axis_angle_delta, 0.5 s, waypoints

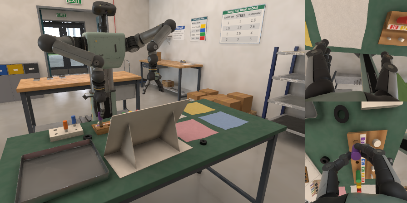R 514 -190 124, -1 -2 -100, -100 -1 1, 17, tips 0 -18 144, 23 5 146, 0 17 146, -23 88 141. L 427 229 195, 0 0 -100, 0 -100 0, 126, tips 0 76 145, 23 -74 147, 0 -74 147, -23 -74 147. Base. Camera 1600 -456 537, -82 48 -30, 50 86 0

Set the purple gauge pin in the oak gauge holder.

right position: 0.1 0.0 -0.3; gripper: 0.2; thumb: 0.0 0.8 -0.3; index: 0.0 -0.2 -0.1; middle: 0.0 -1.2 -0.5; ring: 0.0 0.2 -0.1
left position: 0.0 0.0 0.0
base: 0.0 0.0 0.0
